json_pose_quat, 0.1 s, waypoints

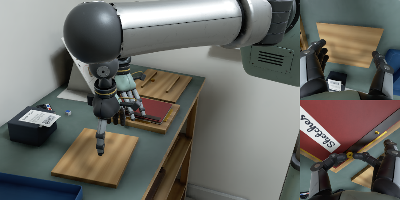R 541 29 40, -15 6 -99, -91 38 16, 12, tips 0 -16 129, 23 87 140, 0 13 130, -23 86 141. L 429 280 110, 4 -13 -99, -31 94 -14, 118, tips 0 69 145, 23 -67 147, 0 -67 147, -23 -67 147. Base. Camera -74 935 654, 44 -77 -46, -86 -51 5
{"right": {"position": [0.541, 0.029, 0.040], "rotation": [0.047, 0.552, -0.830, -0.066], "gripper": 0.012, "thumb": [0.000, -0.016, 0.129], "index": [0.023, 0.087, 0.140], "middle": [0.000, 0.013, 0.130], "ring": [-0.023, 0.086, 0.141]}, "left": {"position": [0.429, 0.280, 0.110], "rotation": [0.010, -0.156, 0.985, -0.067], "gripper": 0.118, "thumb": [0.000, 0.069, 0.145], "index": [0.023, -0.067, 0.147], "middle": [0.000, -0.067, 0.147], "ring": [-0.023, -0.067, 0.147]}, "base": [0.000, 0.000, 0.000]}

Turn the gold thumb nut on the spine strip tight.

{"right": {"position": [0.541, 0.028, 0.040], "rotation": [0.019, 0.240, -0.969, -0.049], "gripper": 0.000, "thumb": [0.000, -0.014, 0.128], "middle": [0.000, 0.012, 0.129], "ring": [-0.023, 0.087, 0.140]}, "left": {"position": [0.429, 0.280, 0.111], "rotation": [0.012, -0.154, 0.986, -0.067], "index": [0.023, -0.067, 0.146]}}
